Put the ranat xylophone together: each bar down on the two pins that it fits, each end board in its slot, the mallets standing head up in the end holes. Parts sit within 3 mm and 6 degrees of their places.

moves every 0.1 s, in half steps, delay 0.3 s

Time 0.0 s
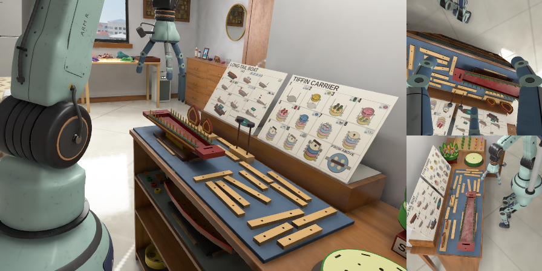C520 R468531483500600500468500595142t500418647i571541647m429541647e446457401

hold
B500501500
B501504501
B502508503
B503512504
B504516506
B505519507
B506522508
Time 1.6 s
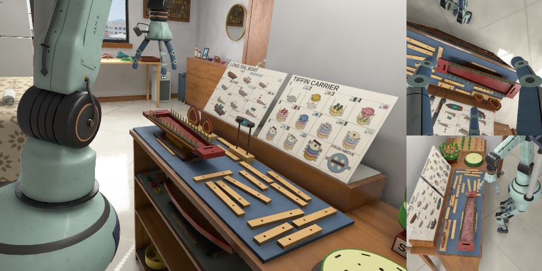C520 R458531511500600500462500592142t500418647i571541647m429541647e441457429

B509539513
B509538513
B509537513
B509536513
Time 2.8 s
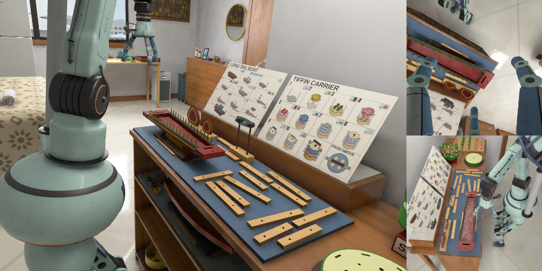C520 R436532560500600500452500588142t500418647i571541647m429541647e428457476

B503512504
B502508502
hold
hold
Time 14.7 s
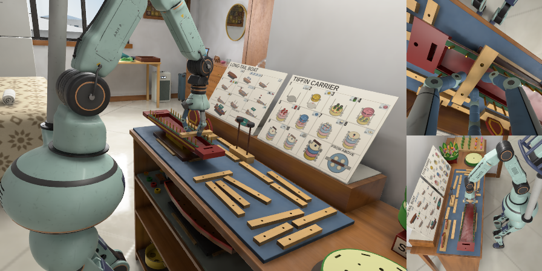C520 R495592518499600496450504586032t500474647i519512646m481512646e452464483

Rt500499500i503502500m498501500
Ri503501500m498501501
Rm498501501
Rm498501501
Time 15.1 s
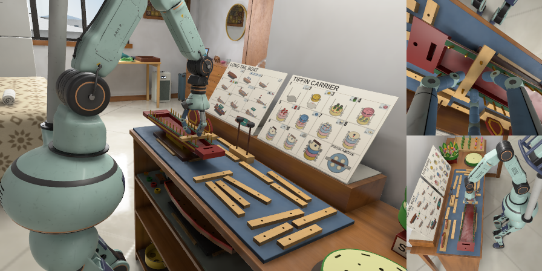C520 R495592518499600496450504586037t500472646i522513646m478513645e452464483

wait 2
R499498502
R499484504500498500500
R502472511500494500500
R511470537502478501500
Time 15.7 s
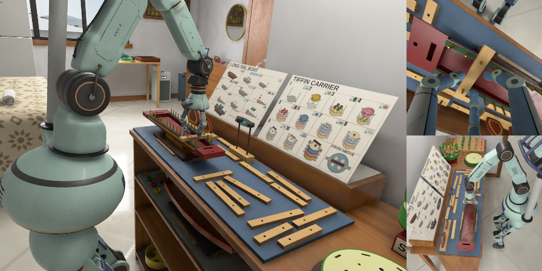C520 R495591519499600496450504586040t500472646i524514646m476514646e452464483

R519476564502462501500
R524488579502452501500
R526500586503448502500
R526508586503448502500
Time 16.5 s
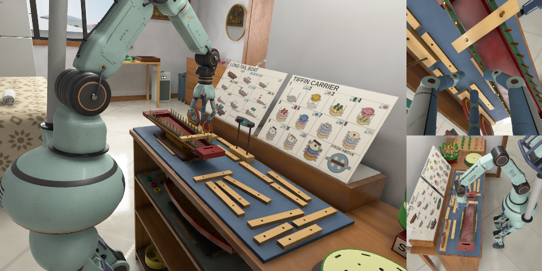C520 R503586545500600497411501546040t500472646i524514646m476514646e457472495

R523560573503456499500
R516574554504466498500
R511582537504478498500
R507572519503488499500
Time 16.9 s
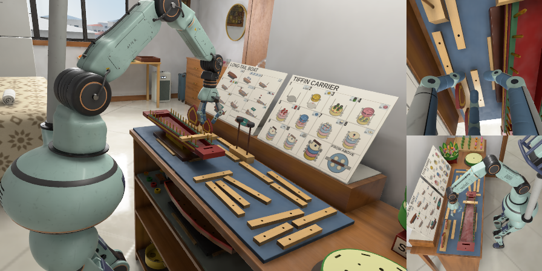C520 R508594561499600498401499515040t500472646i524514646m476514646e462481505

R503554507
R500528500
hold
hold
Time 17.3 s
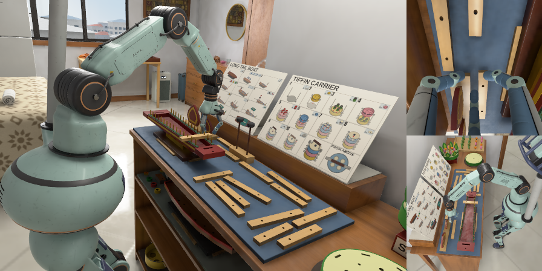C520 R510610568499600499400499499040t500472646i524514646m476514646e467495514

hold
hold
hold
hold
R501500498t500496500i503502500m497502500
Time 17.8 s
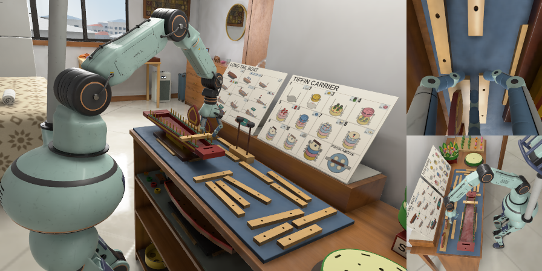C520 R510612568500600500400500500040t500472646i524514646m476514646e467496514

hold
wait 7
R500510500
R500520500
R501522498
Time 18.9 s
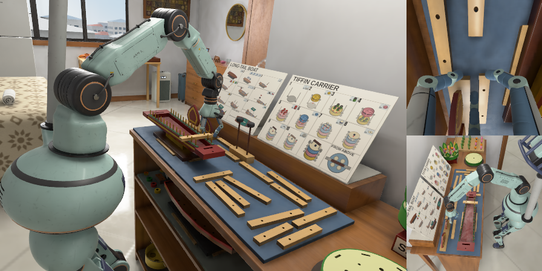C520 R510612568500600500400500500048t500468646i527516646m473516646e468496514

R500518500
R492512494
R482504490
R477500487
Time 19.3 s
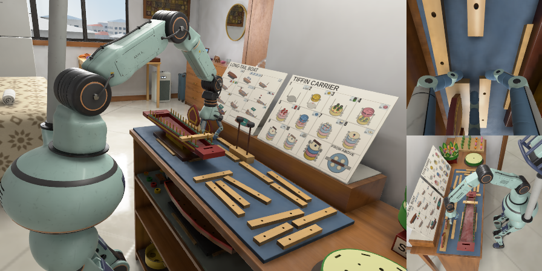C520 R510616568500600500400500500048t500468646i527516646m473516646e469499515

R476500486
R485498490
R492500494
R498498499
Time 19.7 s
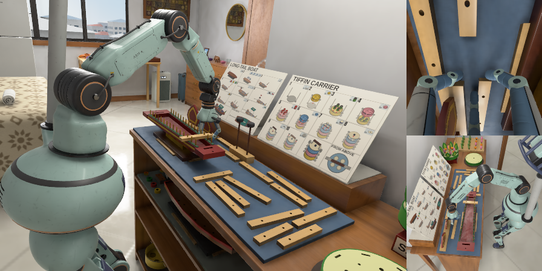C520 R506617566500600500400500500048t500468646i527516646m473516646e467496515

R501492503
R494480508500494500500
R485470519500488500500
R468460536500478500500
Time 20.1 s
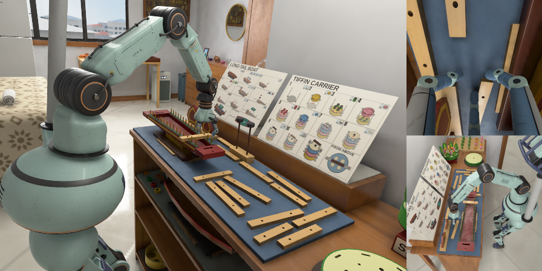C520 R505616565500600500400500500048t500468646i527516646m473516646e466494514

R452458552500470500500
R444466561500464500500
R445478559500464500500
R462504542500474500500
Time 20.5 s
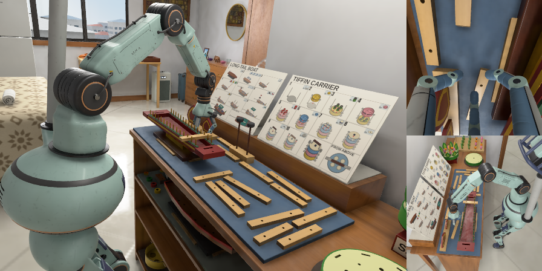C520 R500609571500600500401500487048t500468646i527516646m473516646e461491516

R483526522500486500500
R494524508
hold
hold
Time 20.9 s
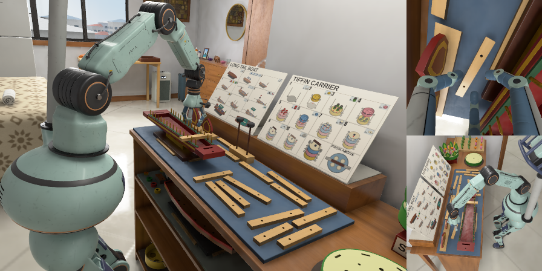C520 R490607581500600500406500466048t500468646i527516646m473516646e457493520

hold
hold
R499514497500498500500
R499526494
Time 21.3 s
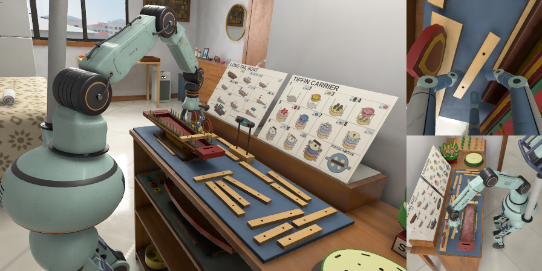C520 R489609582500600500406500465048t500468646i527516646m473516646e457494521

R499528497500498500500
R500524500
R500520500
R500518500
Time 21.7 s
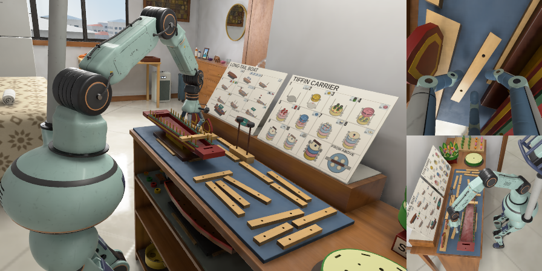C520 R489613581500600500407500464048t500468646i527516646m473516646e458496522

hold
hold
R500500500
hold
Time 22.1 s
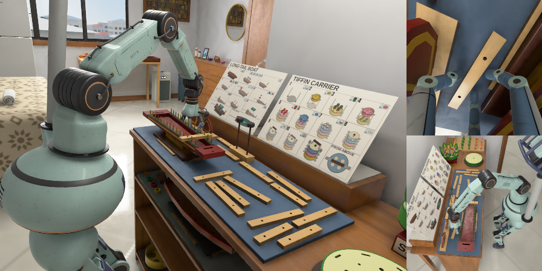C520 R489617581500600500407500463048t500468646i527516646m473516646e458498523

Rt500508500i492495500m508495500
Rt500509500
hold
Rt500505501m503498500
Rt500506500i497498499m502498500
Rt500508500i496497499m502498500
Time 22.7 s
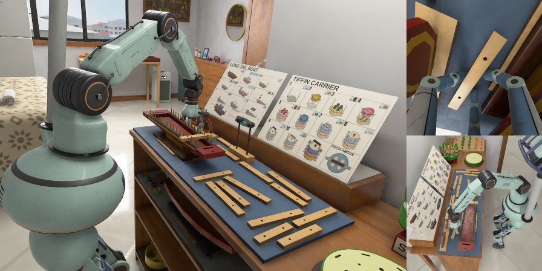C520 R489617581500600500407500463034t500474646i522513647m479513646e458498523

Rt500510498i496496499m503497500
Rt500510497i496495499m503496499
Rt500510495i497493498m504494498
Rt500509493i497492497m503493497
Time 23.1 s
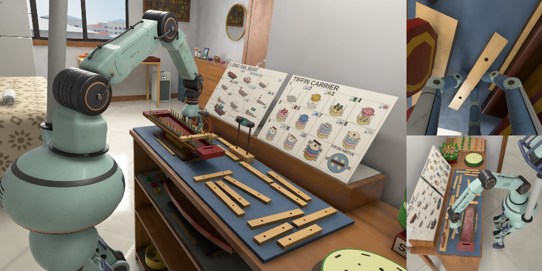C520 R489617581500600500407500463031t500477648i519513647m480513648e458498523

hold
hold
hold
R500468500
R498436499500502500500
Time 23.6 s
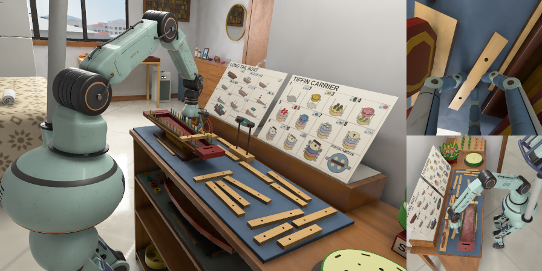C520 R489617581500600500407500463030t500476646i519512646m481512646e458498523

R495412497500508500500
R491400496500514500500
R485396494499526502500
R478402490499538502500
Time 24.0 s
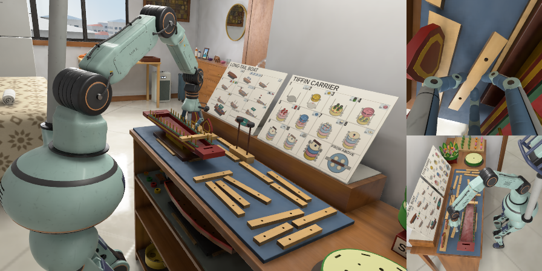C520 R489605581500600500406501466030t500476645i519512646m481512646e456491519

R473428486500548500500
R467456485500556500500
R467476485499560502500
R467488485499558502500
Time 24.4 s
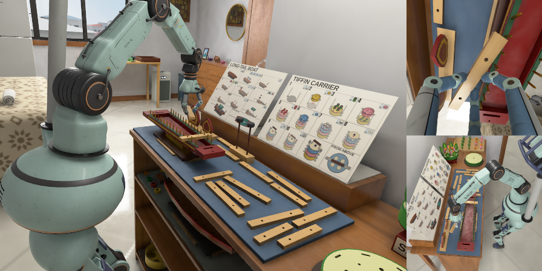C520 R484585579501600501400501492030t500476645i519512646m481512646e450479511

R465494484499558502500
R467494485499558502500
R467496485500558500500
R467498485500558500500
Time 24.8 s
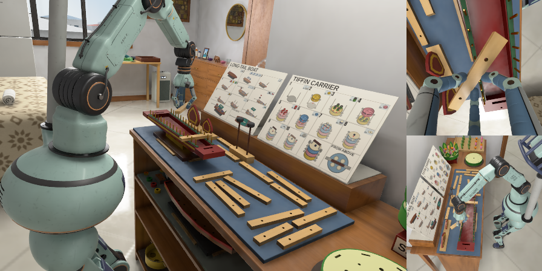C520 R477581575500600500407500536030t500476645i519512646m481512646e446474507

R465502484499558502500
R468506486499554502500
R476514489500540500500
R486520493500526500500
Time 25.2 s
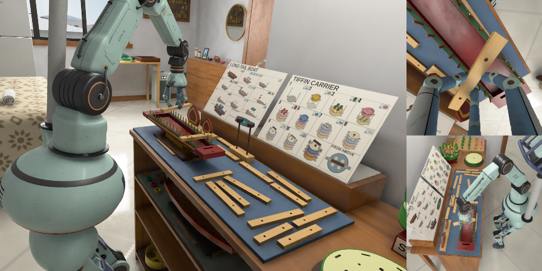C520 R469581572500600500432500573030t500476645i519512646m481512646e443471504

R492516497499514502500
R498510499
R500506500
R500506500
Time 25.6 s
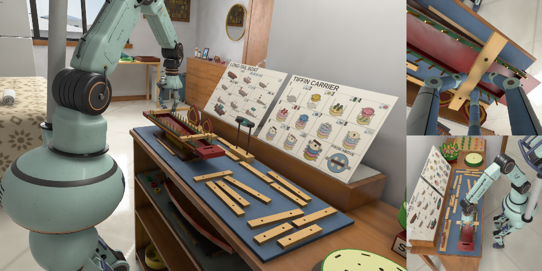C520 R466585570500600500450500586030t500476645i519512646m481512646e442471504

hold
hold
hold
hold
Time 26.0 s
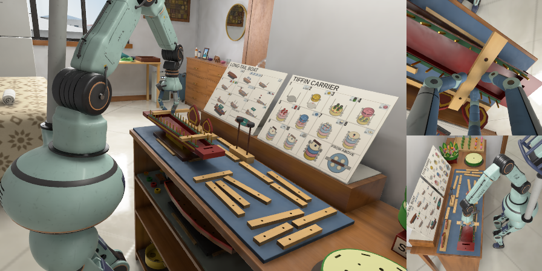C520 R466586570500600499450500587030t500476645i519512646m481512646e442471505

hold
R500500500504500501500
R501504498508500503500
R501508498508502503500
R501512498
R500516500502500501500
R500518500
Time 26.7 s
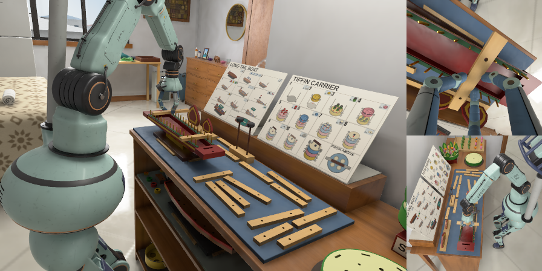C520 R466586570499600503450497587030t500476645i519512646m481512646e442470504

R500518500
R500520500
R500524500
R500524500
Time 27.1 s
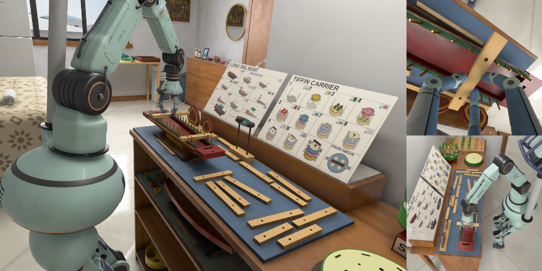C520 R466590570498600504451495587030t500476645i519512646m481512646e443472505

R500514500
R500504500
hold
hold
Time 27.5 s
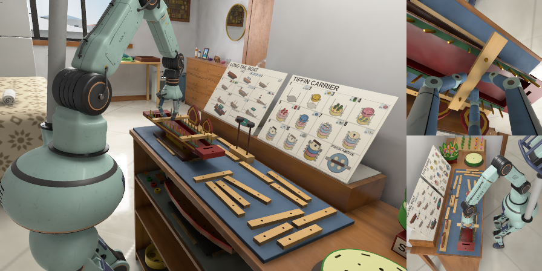C520 R466595570498600504451495587030t500476645i519512646m481512646e444474507

Rt500501501i501500500m499500500
Rt500500501i501500500m499500500
Rt500499500i501500500m499500500
Rt500498499i502501500m498501500
Rt500498499i503501500m497501500
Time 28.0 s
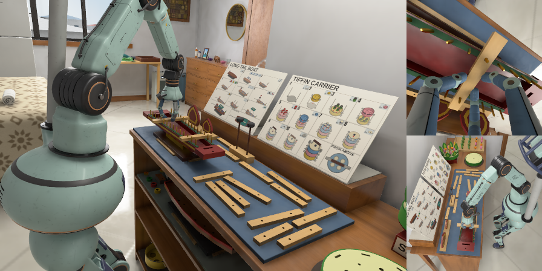C520 R466595570498600505451495587031t500475646i519512646m480512647e444474508

hold
Ri503501500m497501500
hold
R499500502t500499501i502501500m498501500
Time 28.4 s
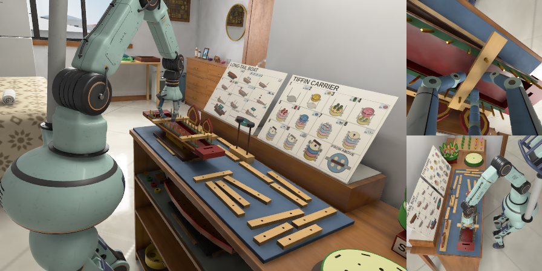C520 R466595570498600505451495587036t500473646i521513646m478513647e444474507

hold
Rm499500500
hold
R500494500
R503478495500502500500
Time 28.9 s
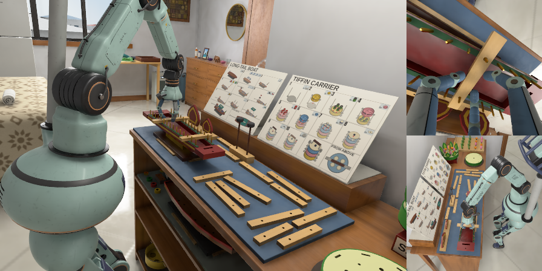C520 R466595570498600505451495587041t500472647i524515647m475515647e444474508

R511464483500506500500
R529464457499514502500
R546468432499524502500
R557478420497530501500
R560490415497532501500
